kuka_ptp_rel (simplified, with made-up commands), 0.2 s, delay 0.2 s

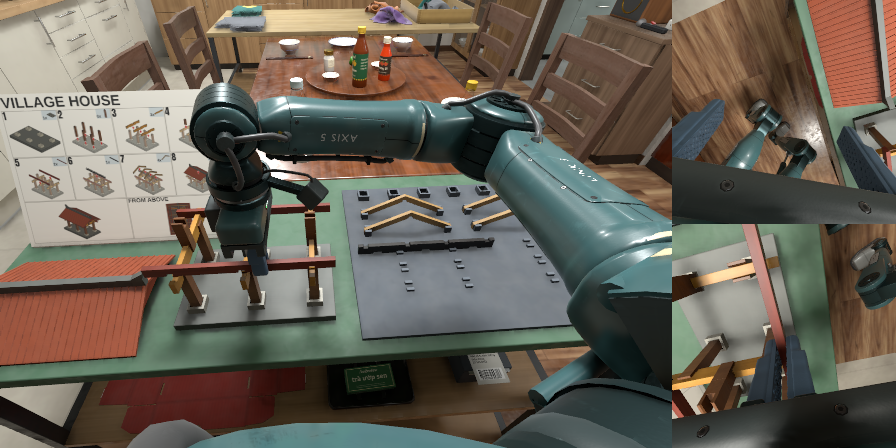R joints 84 27 -80 106 -93 99 9, 415 -68 148, -1 0 -100, -93 37 1, 7. L joints 129 63 -111 107 -70 98 -103, 410 312 278, 1 1 -100, 58 -82 0, 110. Torso joints 315. Base. Head -26 43. Camera 104 -36 498, 66 -32 -68, -44 -90 0

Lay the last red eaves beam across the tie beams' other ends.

R: PTP_REL {A1 -0.41, A2 0.05, A3 -0.32, A4 0.00, A5 -0.49, A6 -0.40, A7 -0.09}
R: GRIP(0.1)
